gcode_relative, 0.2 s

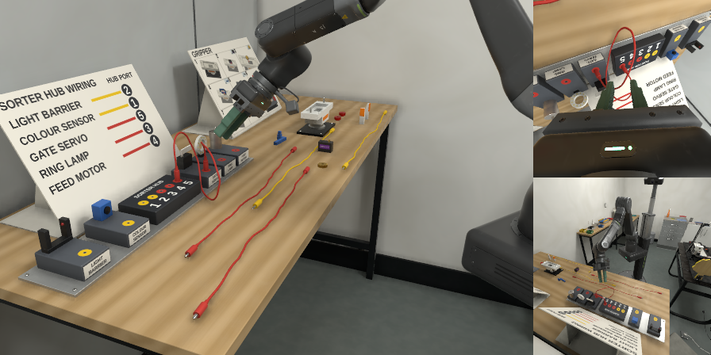R 620 399 150, 23 63 -74, -58 70 41, 28. Base. Camera -293 855 465, 78 -49 -39, -53 -85 0

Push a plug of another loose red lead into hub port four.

G91 G1 X-24.9 Y21.1 Z1.3 A1.8 B11.1 C-5.4 S28.0
